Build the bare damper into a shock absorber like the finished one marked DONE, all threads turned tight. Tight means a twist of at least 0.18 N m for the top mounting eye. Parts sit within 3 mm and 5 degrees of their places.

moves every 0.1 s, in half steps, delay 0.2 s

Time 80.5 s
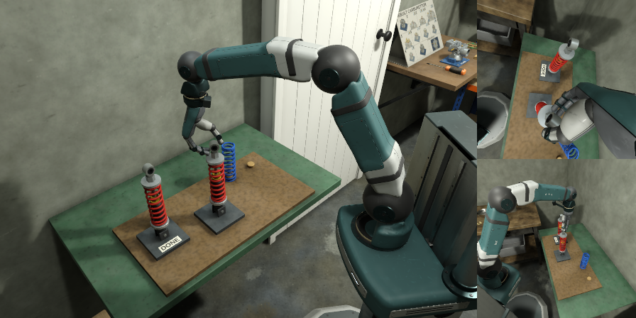C537 R478655473559580511422560486035t515521625i521572625m504572626e548582436

R512498493500384500500
R514500493500384500500
R513500497500384500500
R512500501500384500500
R512500503501392498500
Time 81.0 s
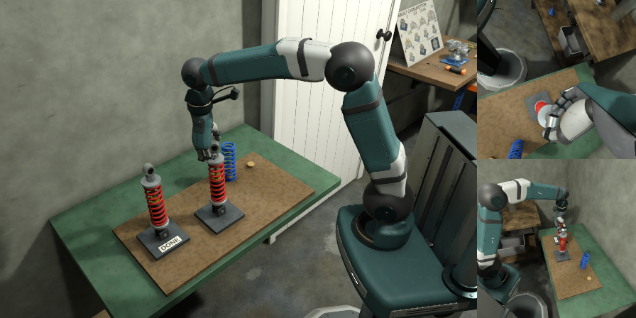C537 R479655473510580559486560422035t515521625i521572625m504572626e555578430

R508500502500432500500
R501500502500476500500
R499500502
hold
Rt500506500i500495500m500495500
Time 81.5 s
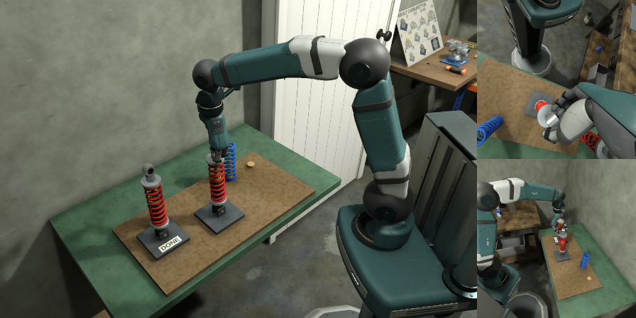C537 R480655473479580557527560425035t515521625i521572625m504572626e559576429

R500498500500502500500
Rt500506500i500495500m500494500
R500500500500504500500t500500499i500495500m500494500
Ri499500500m500494500
R500500500500502500500t500505499i500498499m500499499
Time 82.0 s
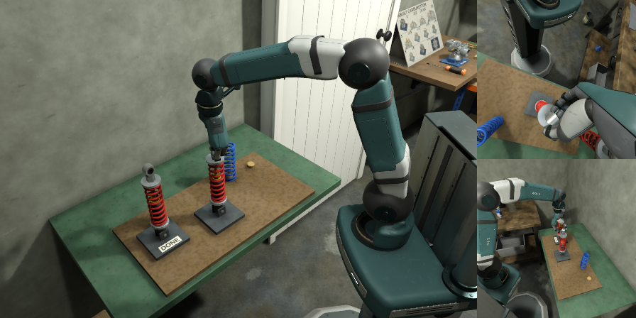C537 R480655473480580557526560425026t515526625i521568626m504566626e559576429

R500500500500504500500t501511498i500496498
R498500499500512500500t501515497i500493498m500498498
R496500499500526500500i500493498m500496498
R493500496500562500500t500509498i500495499m500497499
R488500497500596500500t500509498
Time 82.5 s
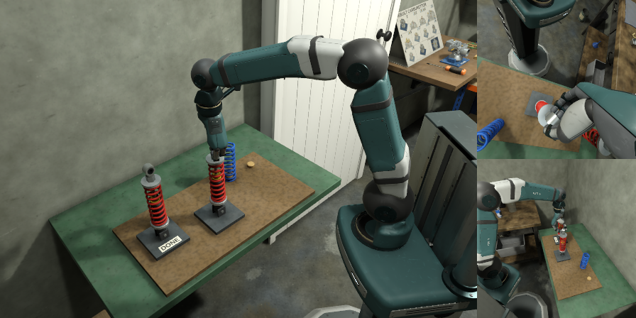C537 R480655473487580559517560422024t515527624i521566625m504565625e558577429

R485500500500610500500
R487500503500614500500
R488500505500616500500
R487500509499616502500
R491500512501616502500
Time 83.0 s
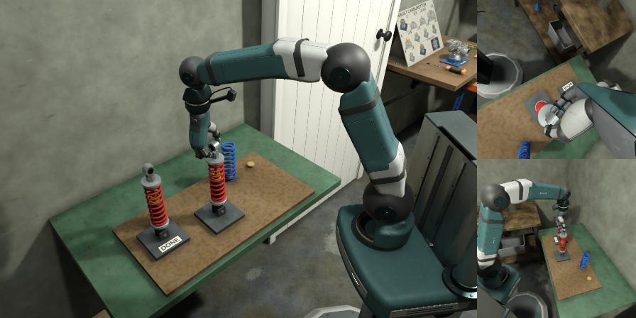C537 R479655473543580542444560444024t515527624i522566625m504566625e550581433

R494500513500616500500
R496500514500614500500
R500500515500614500500
R503500513500616500500
R505500514500616500500t501510498i499495499m500496499
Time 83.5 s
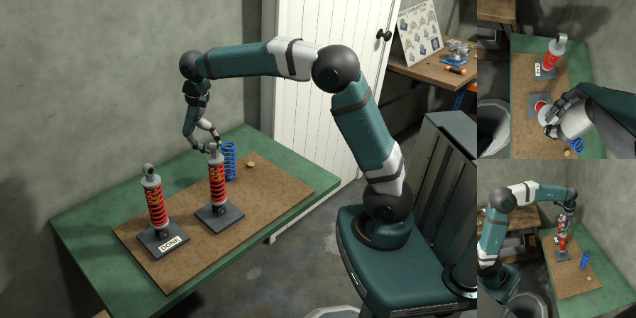C537 R478655474557580481424560524024t515527624i522566625m504566625e548582438

R509500513500614500500
R512500509500614500500
R512500507500616500500t501511498i499494499
R513500506500616500500
R514500502500614500500t501511497
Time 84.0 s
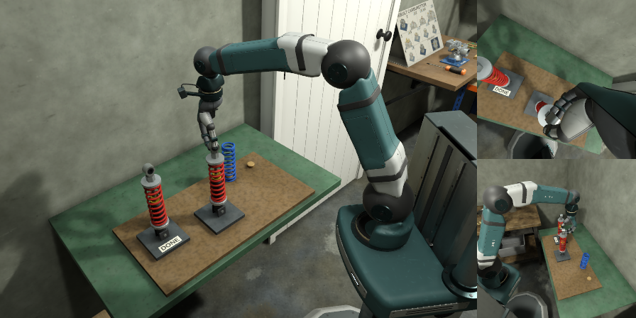C537 R478655475510580441487560579024t516527625i521566625m504565625e554579437

R515500498500614500500t500509498i500496499m500497499
R514500495500616500500
R512500493500616500500
R511500490498614499500
R507500488498614499500
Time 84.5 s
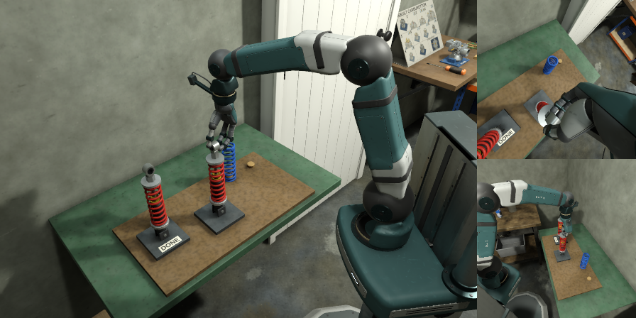C537 R479655475451580465564560548024t515526625i521566625m504565625e562576431

R506500487498616499500
R504500486500608500500
R500500492500566500500
R501500496500524500500
Rt500511497i500495498
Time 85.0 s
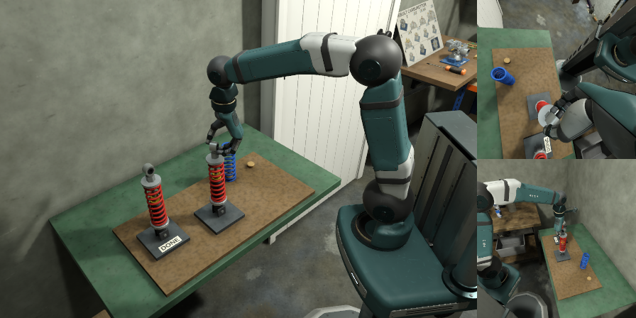C537 R480655474442580518576560476024t515526625i521566625m504565625e564575428

hold
R500500500500498500500t500508498i500497499m500498499
R500498500500496500500t500503500i500499500m500499500
R502498501500494500500t500499500i500501500m500501500
R502500501500490500500t500497500i500503500m500503500
R499500502500478500500t500495500i500505500m500505500
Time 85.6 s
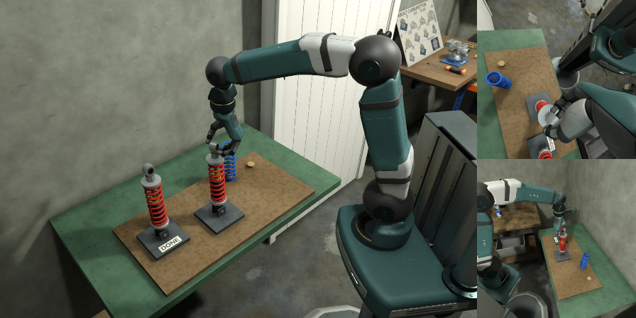C537 R480655474443580518576560476025t515526625i521566625m504566625e564575428

R500500506500442500500m500505500
R499500512500408500500
R496500514500394500500t500500499
R493500512500390500500m500501500
R491500510500388500500t500501500
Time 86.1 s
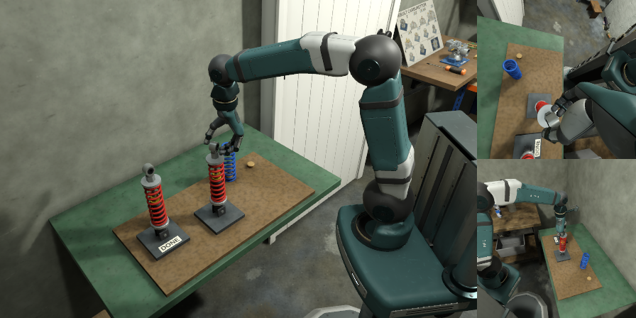C537 R480655475442580487578560517035t515521625i521571625m504571625e563575430

R488500507501390502500
R488500505501390502500
R487500501500390500500
R488500499500390500500
R486500496500390500500
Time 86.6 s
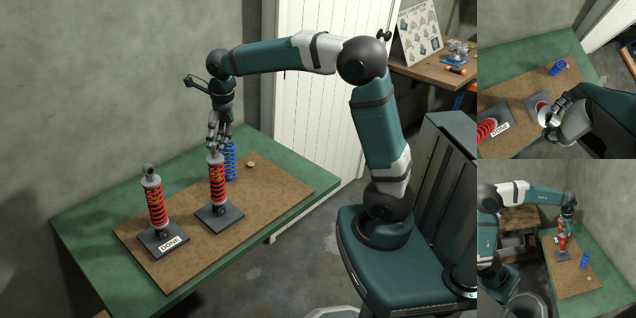C537 R479655475477580445531560574035t515522625i521571625m504572625e559577434

R489500493500388500500
R490500491500388500500
R492500490500390500500
R495500488500390500500
R497500489500390500500
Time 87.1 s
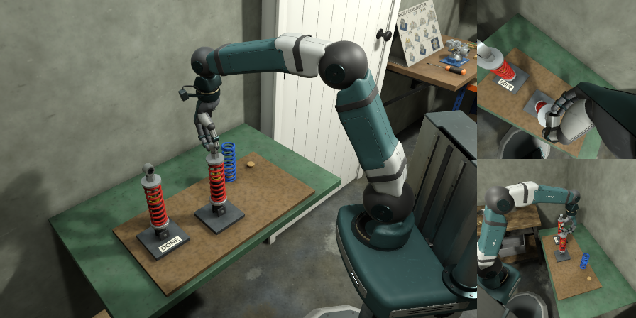C537 R478655474537580452452560563035t515522625i521571625m504572625e551581438

R499500487500390500500
R502500486500388500500
R506500487500388500500
R507500489500390500500
R508500492500390500500
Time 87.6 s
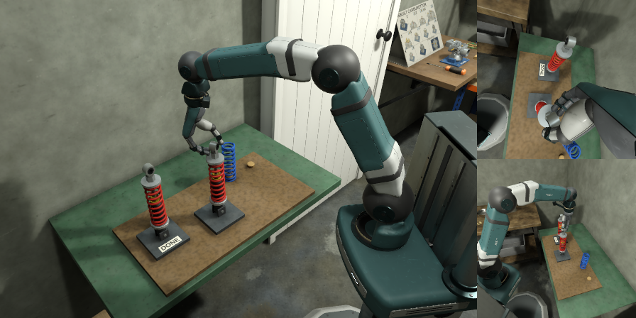C537 R478655473559580514423560481035t515522625i521571625m504572625e548582435

R512498493500390500500
R514498495500390500500
R513500497500390500500
R512500501500388500500
R512500503500388500500
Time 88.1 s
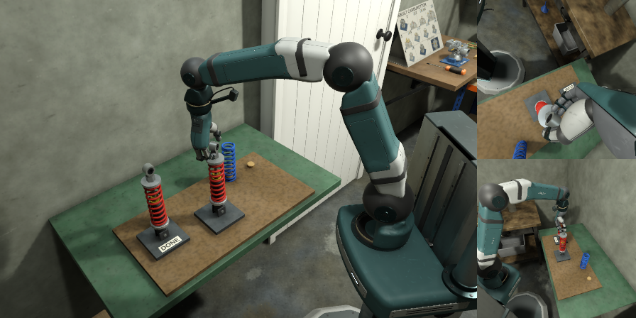C537 R479655473516580558478560423035t515522625i521571625m504572625e555578431

R511500507501390498500
R510500509501390498500
R508500510500398500500
R505500505500436500500
hold
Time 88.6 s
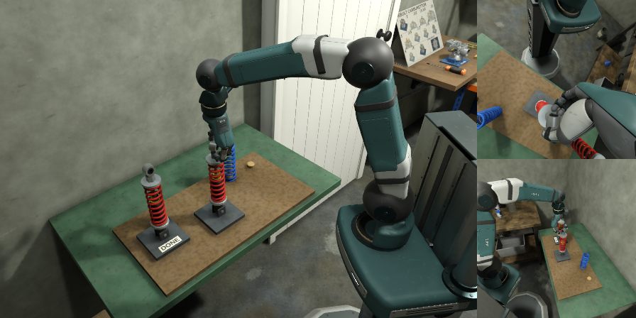C537 R480655474458580543556560443035t515522625i521571625m504572625e562575428

hold
R498500499500500500500
hold
Rt500506499i500496500m500495500
R500498500500502500500
Rt500505500i500496500m500495500
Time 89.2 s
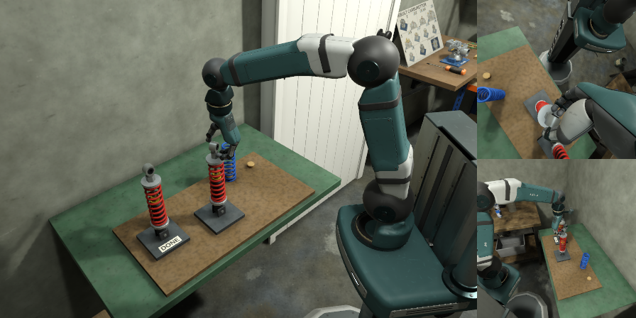C537 R480655474451580535565560454035t515522625i521571625m504572625e563575428

R500500500500502500500t500499500i500496500m500495500
R500500500500504500500i500496500m501500500
R500500500500504500500i500496500m500501500
Ri500496500
R500500500500502500500t500504499i500499499m500498499
